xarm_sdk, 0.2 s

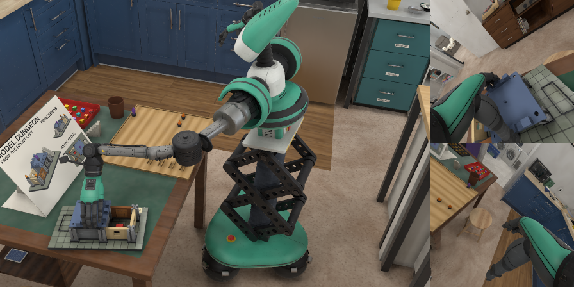R 336 -341 316, 1 0 -100, 98 20 1, 96, tips 15 -12 123, 21 106 124, 4 106 125, -13 107 122, -28 104 102. L 411 717 106, 0 0 -100, 45 -89 0, 96, tips 15 22 118, 21 -115 119, 4 -113 122, -12 -113 118, -28 -106 101. Base. Camera -383 1482 1255, 31 -72 -62, -90 -42 4
right.set_servo_cartesian([335.6, -340.7, 315.7, 179.3, -0.1, 101.3])
right.set_gripper_position(850)
right.move_thumb(15.0, -12.1, 123.0)
right.move_index(21.1, 105.7, 124.2)
right.move_middle(4.0, 106.3, 125.3)
right.move_ring(-12.5, 106.7, 121.6)
right.move_little(-28.1, 104.4, 102.2)
left.set_servo_cartesian([411.5, 717.0, 106.5, 179.9, 0.3, 26.5])
left.set_gripper_position(850)
left.move_thumb(15.2, 22.2, 117.8)
left.move_index(21.4, -114.6, 118.9)
left.move_middle(4.1, -113.3, 121.7)
left.move_ring(-12.1, -113.5, 117.9)
left.move_little(-28.1, -106.3, 101.0)
base.move(0.0, 0.0, 0.0)

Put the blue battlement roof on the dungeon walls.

right.set_servo_cartesian([335.5, -341.0, 315.7, 179.3, -0.1, 101.3])
right.move_thumb(14.9, -12.0, 123.1)
right.move_index(21.1, 105.6, 124.3)
left.set_servo_cartesian([412.2, 717.0, 106.9, 180.3, 0.1, 26.2])
left.move_thumb(13.2, 9.5, 121.9)
left.move_index(20.4, -102.7, 122.9)
left.move_middle(4.4, -105.7, 123.4)
left.move_ring(-11.9, -108.0, 119.7)
left.move_little(-28.0, -106.9, 100.3)
base.move(0.1, -0.1, 0.0)
